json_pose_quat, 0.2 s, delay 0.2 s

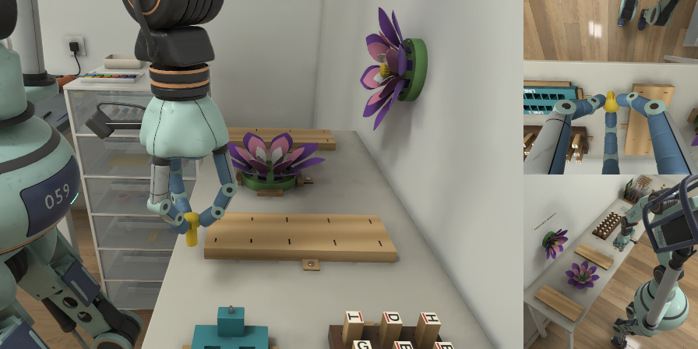R 350 -146 110, 1 0 -100, 36 93 0, 18, tips 0 -17 146, 15 9 146, -15 9 145. Base. Camera 481 -534 365, -10 89 -44, 99 13 3
{"arm": {"position": [0.350, -0.146, 0.110], "rotation": [0.005, 0.184, 0.983, -0.001], "gripper": 0.018, "thumb": [0.000, -0.017, 0.146], "index": [0.015, 0.009, 0.146], "middle": [-0.015, 0.009, 0.145]}, "base": [0.000, 0.000, 0.000]}

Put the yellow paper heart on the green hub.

{"arm": {"position": [0.368, -0.062, 0.129], "rotation": [0.004, 0.183, 0.983, -0.001], "gripper": 0.004, "thumb": [0.000, -0.009, 0.143], "index": [0.006, 0.004, 0.142], "middle": [-0.006, 0.003, 0.141]}}
